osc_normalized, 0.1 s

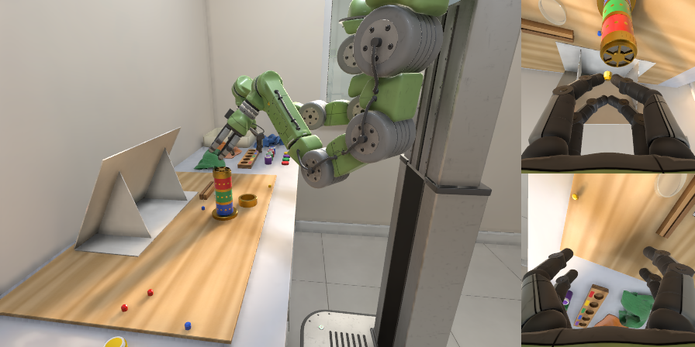R 485 -346 949, 0 0 -100, 90 43 0, 100, tips 19 -58 146, 18 59 147, -18 58 147, -18 -58 147. L 511 -47 1024, 62 16 -77, -24 97 0, 7, tips 18 11 147, 18 -13 147, -18 -6 146, -18 6 146. Base. Camera 239 777 1260, 15 -93 -34, -99 -16 -2

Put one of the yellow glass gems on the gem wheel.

[-0.001, 0.003, 0.002, 0.000, 0.000, 0.000, -0.59, 0.000, 0.000, 0.000, 0.000, 0.000, 0.000, 0.000, 0.000, 0.000, 0.000, 0.000, 0.000, -0.005, 0.002, -0.007, 0.000, 0.000, 0.000, 1.00, 0.000, 0.000, 0.000, 0.000, 0.000, 0.000, 0.000, 0.000, 0.000, 0.000, 0.000, 0.000, 0.000, 0.000, 0.000]
